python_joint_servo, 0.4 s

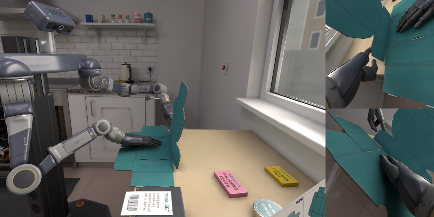R joints 32 30 -87 107 7 -56 29, 437 72 777, 25 20 -95, 73 60 32, 30, tips 56 104 74, 27 143 97, 4 154 102, -17 145 98, -40 123 85. L joints 77 72 -84 90 92 -60 -32, 502 320 835, 5 -4 -100, -77 64 -6, 56, tips 20 -78 89, 27 -145 96, 5 -154 102, -10 -37 58, -21 -38 55. Torso joints 474. Base. Camera 797 -692 1231, -30 92 -26, 95 32 1
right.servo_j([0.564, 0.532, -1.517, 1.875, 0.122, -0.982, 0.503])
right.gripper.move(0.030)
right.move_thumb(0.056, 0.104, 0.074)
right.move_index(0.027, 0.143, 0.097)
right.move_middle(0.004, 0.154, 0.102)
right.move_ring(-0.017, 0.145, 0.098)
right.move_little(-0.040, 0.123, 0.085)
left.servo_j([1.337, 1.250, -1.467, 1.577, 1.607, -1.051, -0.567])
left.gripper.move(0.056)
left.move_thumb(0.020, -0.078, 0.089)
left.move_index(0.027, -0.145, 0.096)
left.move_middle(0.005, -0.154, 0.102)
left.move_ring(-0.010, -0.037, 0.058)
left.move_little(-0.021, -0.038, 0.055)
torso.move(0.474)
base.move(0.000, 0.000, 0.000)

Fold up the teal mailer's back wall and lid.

right.servo_j([0.520, 0.562, -1.492, 1.837, 0.186, -1.038, 0.500])
right.gripper.move(0.015)
right.move_thumb(0.055, 0.104, 0.075)
right.move_index(0.026, 0.140, 0.101)
right.move_middle(0.005, 0.126, 0.124)
right.move_ring(-0.017, 0.143, 0.100)
left.servo_j([1.372, 1.212, -1.483, 1.564, 1.581, -1.027, -0.580])
left.gripper.move(0.055)
left.move_index(0.027, -0.143, 0.097)
left.move_middle(0.005, -0.153, 0.102)
left.move_ring(-0.010, -0.037, 0.059)
